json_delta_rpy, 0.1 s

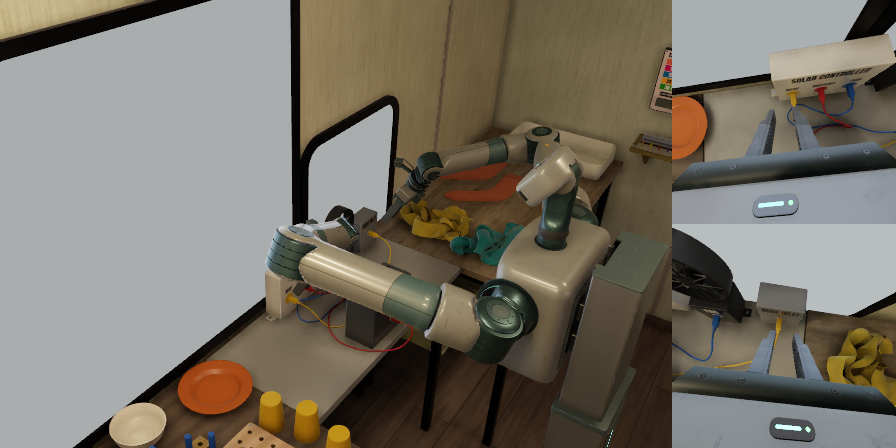R 687 -402 143, 50 1 -87, 2 -100 0, 32. L 678 78 144, 49 1 -87, 2 -100 0, 32. Base. Camera -282 1315 1336, 48 -70 -53, -81 -58 3

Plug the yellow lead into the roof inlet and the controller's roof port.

{"right": {"position": {"x": -4.5, "y": -2.5, "z": 6.8}, "rotation": {"roll": -0.1, "pitch": 0.8, "yaw": 0.1}}, "left": {"position": {"x": -4.5, "y": 3.3, "z": 6.2}}}
